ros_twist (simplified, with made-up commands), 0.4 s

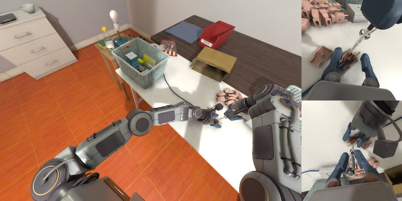R 561 -173 123, 4 3 -100, 33 94 4, 12. L 564 -164 25, 42 -78 -47, -88 -47 0, 47. Base. Camera 215 37 558, 42 28 -87, 55 -83 0

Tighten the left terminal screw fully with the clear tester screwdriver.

right_twist: {linear: {x: -0.041, y: 0.024, z: 0.025}, angular: {x: 0.25, y: -0.07, z: 1.84}}
right_gripper: {position: 0.000}
left_twist: {linear: {x: -0.051, y: 0.056, z: 0.058}, angular: {x: 0.09, y: 0.02, z: -0.19}}
left_gripper: {position: 0.030}
cmd_vel: {linear: {x: 0.000, y: 0.000}, angular: {z: 0.000}}
